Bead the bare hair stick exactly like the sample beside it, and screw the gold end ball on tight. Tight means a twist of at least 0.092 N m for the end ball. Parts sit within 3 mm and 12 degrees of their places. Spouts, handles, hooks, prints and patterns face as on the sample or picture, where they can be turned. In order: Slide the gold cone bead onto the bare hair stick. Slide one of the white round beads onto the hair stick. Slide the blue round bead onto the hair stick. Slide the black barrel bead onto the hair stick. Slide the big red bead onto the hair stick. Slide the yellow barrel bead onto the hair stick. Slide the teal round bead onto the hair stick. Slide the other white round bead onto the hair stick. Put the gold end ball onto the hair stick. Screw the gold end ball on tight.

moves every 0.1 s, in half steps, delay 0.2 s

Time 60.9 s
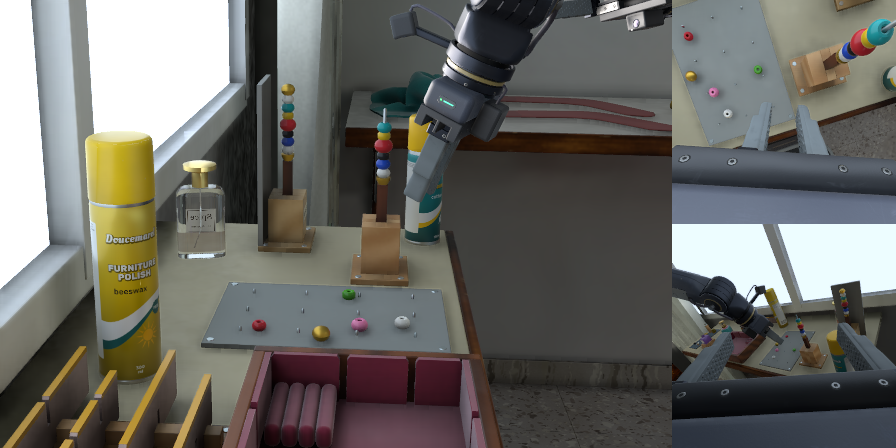C517 R577516546416507447451528582110e635441546 L523567483466593515540500592026e568467415

L481562425500494498500
L486558443500496498500
L494548464
L497532480
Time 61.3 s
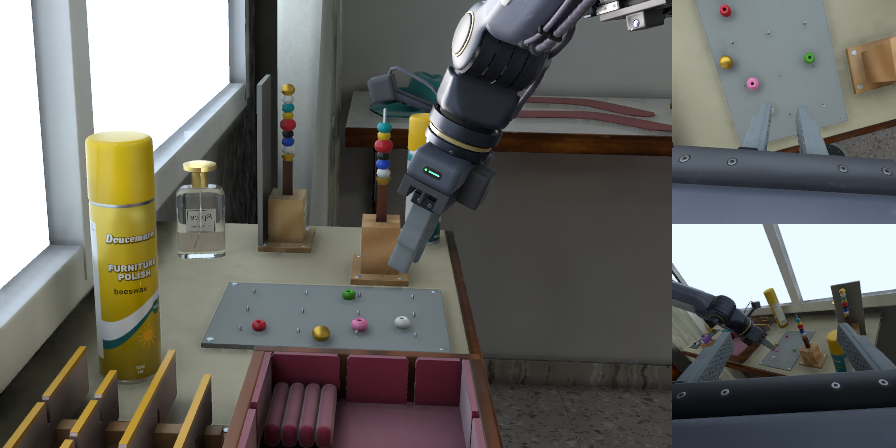C517 R577516546416507447451528582110e635441546 L519578468467594513537500593026e566470409

L500514494
hold
hold
hold
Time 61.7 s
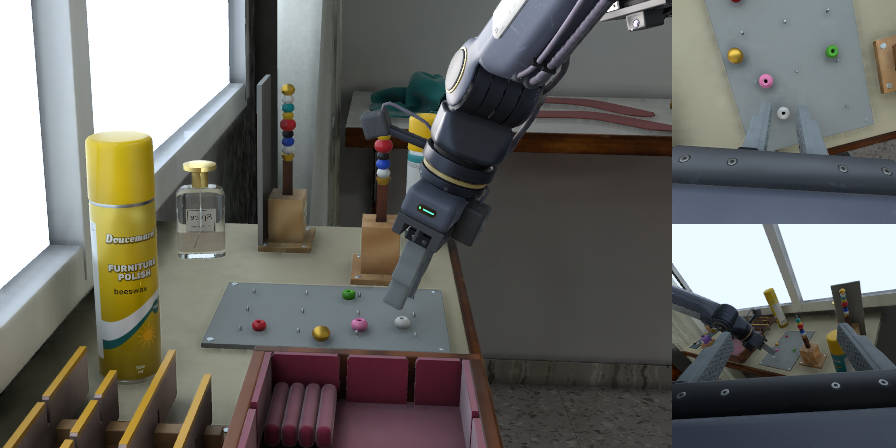C517 R577516546416507447451528582110e635441546 L518584465468594513537500593026e563474408

L502504500500498500500
L500512500
L500520500
L500526500
L502522498
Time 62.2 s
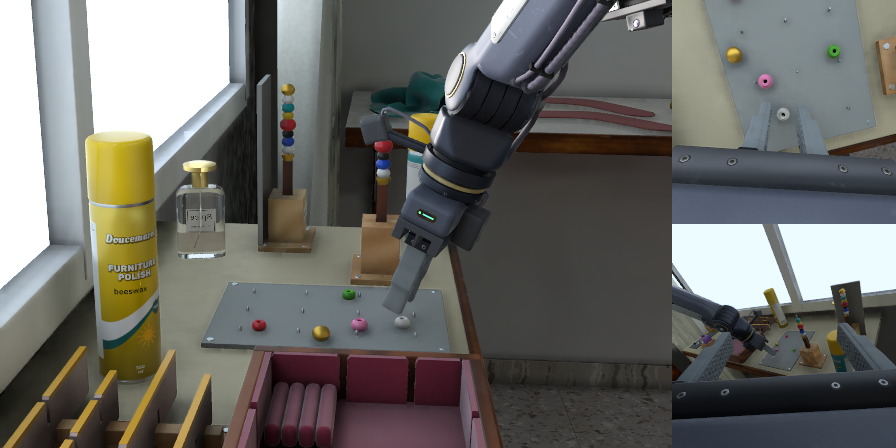C517 R577516546416507447451528582110e635441546 L518587465468594513536500593026e562475409

L502516498
L502508500
hold
hold
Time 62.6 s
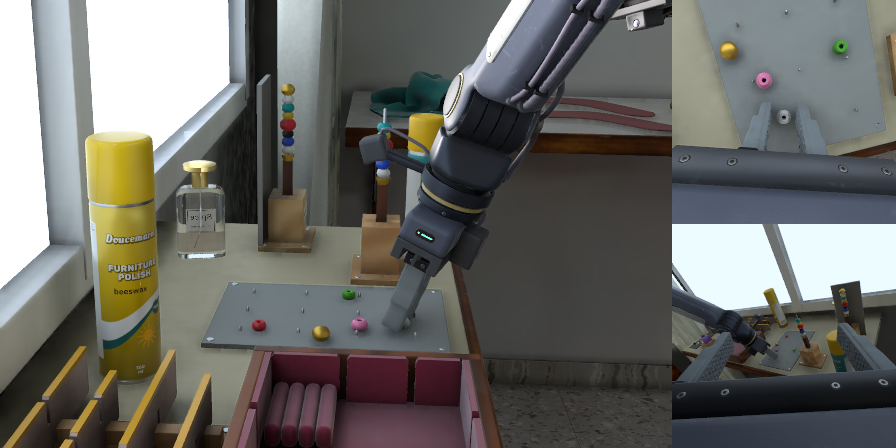C517 R577516546416507447451528582110e635441546 L518591465468594513536500593026e561477411

L500498498500500500474
hold
L502498498
hold
hold
